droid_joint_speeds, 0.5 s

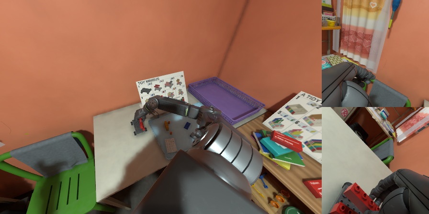R joints 17 56 -25 93 81 -52 -51, 510 -327 849, 17 -4 -98, 57 82 6, 11, tips 13 26 104, 19 50 105, 5 50 105, -8 34 48, -18 34 43. L joints -23 68 56 128 89 -65 68, 427 344 1199, 35 -72 -60, -90 -43 -1, 81, tips 13 10 103, 18 -89 104, 3 -89 105, -11 -90 102, -24 -88 86. Torso joints 752. Base. Head -50 44. Camera 105 -63 1427, 47 -55 -69, -76 -65 0

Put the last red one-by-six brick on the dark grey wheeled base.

[0.19, -0.26, -0.12, -0.40, 0.05, -0.13, -0.39, 1.00, 0.000, 0.000, 0.000, 0.000, 0.000, 0.000, 0.000, 0.000, 0.000, 0.000, 0.000, 0.000, 0.000, 0.000, 0.000, 0.00, -0.01, 0.01, 0.01, 0.00, -0.01, 0.00, 0.00, 0.000, 0.000, 0.000, 0.000, 0.000, 0.000, 0.000, 0.000, 0.000, 0.000, 0.000, 0.000, 0.000, 0.000, 0.000, 0.000, 0.000, 0.000, 0.000, 0.00, 0.00]
